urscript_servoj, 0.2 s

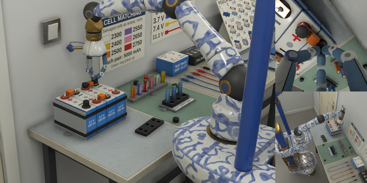R joints 16 52 36 64 -29 72 91, 648 17 153, 1 -1 -100, 29 -96 1, 4, tips 0 -10 146, 9 5 146, -9 6 146. Torso joints 580. Base. Camera -502 1179 853, 57 -70 -43, -77 -63 2
servoj([0.2820, 0.9105, 0.6233, 1.1164, -0.5136, 1.2562, 1.5851])
rq_move(247)
set_thumb([0.000, -0.010, 0.146])
set_index([0.009, 0.005, 0.146])
set_middle([-0.009, 0.006, 0.146])
set_torso([0.580])
set_base([0.000, 0.000, 0.0000])

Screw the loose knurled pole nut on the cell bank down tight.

servoj([0.2803, 0.9066, 0.6223, 1.1154, -0.5098, 1.2603, 1.5870])
rq_move(233)
set_thumb([0.000, -0.015, 0.148])
set_index([0.013, 0.008, 0.149])
set_middle([-0.011, 0.005, 0.148])
